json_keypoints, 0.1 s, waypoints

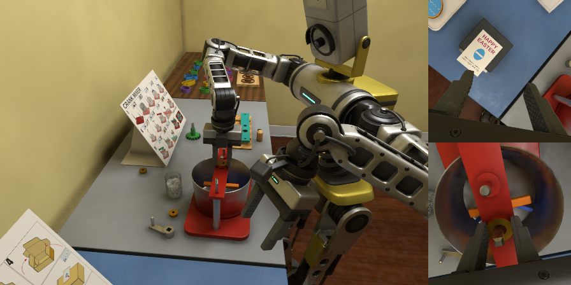R 374 1 174, 1 0 -100, -94 34 -1, 29. L 407 389 299, 38 -1 -92, 17 -98 8, 64. Base. Camera 567 745 705, -19 -84 -52, -98 22 0
{"right": {"points": [373.7, 1.0, 294.5, 397.2, -7.6, 174.6, 351.4, 9.2, 174.3]}, "left": {"points": [361.5, 390.5, 410.3, 414.5, 347.9, 302.8, 399.7, 430.7, 295.8]}, "base": [0.0, 0.0, 0.000]}

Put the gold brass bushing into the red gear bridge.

{"right": {"points": [373.8, 0.9, 288.5, 383.8, -2.6, 168.5, 365.0, 4.3, 168.4]}, "left": {"points": [361.2, 390.8, 411.0, 414.0, 348.4, 303.3, 399.2, 431.2, 296.5]}}
